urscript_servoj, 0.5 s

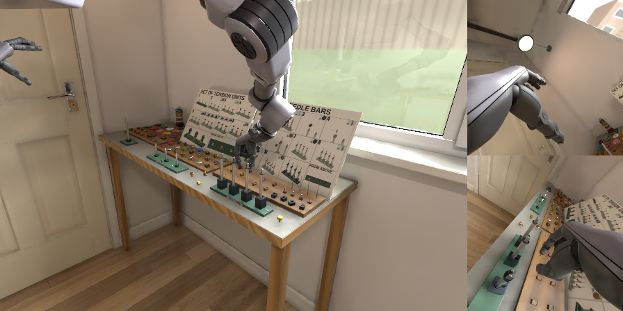R joints -31 54 97 93 -39 -68, 279 -451 94, 2 4 -100, 68 73 4, 9, tips 15 29 124, 22 64 125, 5 43 74, -11 40 66, -27 37 60. L joints -57 15 135 1 28 -1, 289 257 393, 92 -14 -37, -34 20 -92, 96, tips 15 12 123, 26 -105 124, 5 -106 125, -16 -106 122, -40 -102 103. Torso joints 716. Base. Camera -524 -527 434, 93 13 -35, 15 -99 1
servoj([-0.5411, 0.9404, 1.6860, 1.6185, -0.6878, -1.1887]) # right
rq_move(231) # right
set_thumb([0.015, 0.029, 0.124]) # right
set_index([0.022, 0.064, 0.125]) # right
set_middle([0.005, 0.043, 0.074]) # right
set_ring([-0.011, 0.040, 0.066]) # right
set_little([-0.027, 0.037, 0.060]) # right
servoj([-1.0034, 0.2543, 2.3554, 0.0087, 0.4959, -0.0099]) # left
rq_move(0) # left
set_thumb([0.015, 0.012, 0.123]) # left
set_index([0.026, -0.105, 0.124]) # left
set_middle([0.005, -0.106, 0.125]) # left
set_ring([-0.016, -0.106, 0.122]) # left
set_little([-0.040, -0.102, 0.103]) # left
set_torso([0.716])
set_base([0.000, 0.000, 0.0000])

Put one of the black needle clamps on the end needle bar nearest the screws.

servoj([-0.5485, 0.9881, 1.6605, 1.5507, -0.5177, -0.8845]) # right
rq_move(217) # right
set_thumb([0.015, 0.026, 0.124]) # right
set_index([0.022, 0.067, 0.125]) # right
set_little([-0.027, 0.037, 0.059]) # right
servoj([-1.0048, 0.2573, 2.3558, 0.0136, 0.4966, -0.0133]) # left
